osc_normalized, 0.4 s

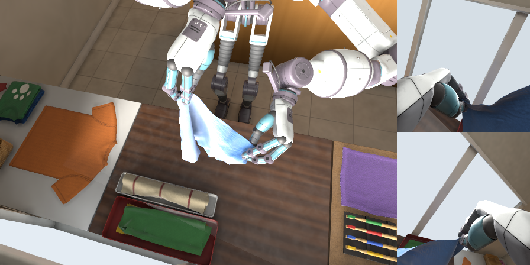R 804 -26 1353, 29 -17 -94, 90 -29 33, 0, tips 20 50 153, 30 62 155, 6 60 154. L 832 143 1169, 61 -59 -53, -77 -61 -21, 0, tips 19 -53 152, 32 -62 155, 6 -63 154. Base. Camera 1101 118 1812, -42 -17 -89, -26 96 -7

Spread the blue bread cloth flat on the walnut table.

[-0.120, -0.148, -0.185, 0.044, 0.081, 0.120, 1.00, 0.000, 0.000, 0.000, 0.000, 0.000, 0.000, 0.000, 0.000, 0.000, -0.146, 0.031, 0.002, 0.302, 0.143, -0.151, 1.00, 0.000, 0.000, 0.000, 0.000, 0.000, 0.000, 0.000, 0.000, 0.000, 0.000, 0.000, 0.000]
